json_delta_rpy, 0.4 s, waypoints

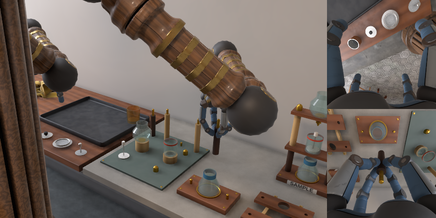R 520 -453 997, 1 0 -100, 87 49 1, 17, tips 0 -18 177, 17 0 177, 0 19 178, -19 0 178. L 560 331 995, 0 0 -100, 0 -100 0, 195, tips 0 110 179, 110 0 179, 0 -110 179, -110 0 179. Base. Camera -626 -664 1592, 86 31 -41, 35 -94 2

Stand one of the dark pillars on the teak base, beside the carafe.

{"right": {"position": {"x": -69.4, "y": -59.1, "z": -31.5}, "rotation": {"roll": 0.0, "pitch": 0.7, "yaw": -0.4}, "grip": 0.01, "thumb": {"thumb_x": 0.0, "thumb_y": 20.3, "thumb_z": -13.3}, "index": {"index_x": -31.3, "index_y": 0.0, "index_z": -21.6}, "middle": {"middle_x": -1.0, "middle_y": -31.0, "middle_z": -21.0}, "ring": {"ring_x": 31.7, "ring_y": 0.1, "ring_z": -21.6}}, "left": {"position": {"x": 0.0, "y": -0.1, "z": 0.1}, "rotation": {"roll": 0.1, "pitch": -0.1, "yaw": 0.0}}}
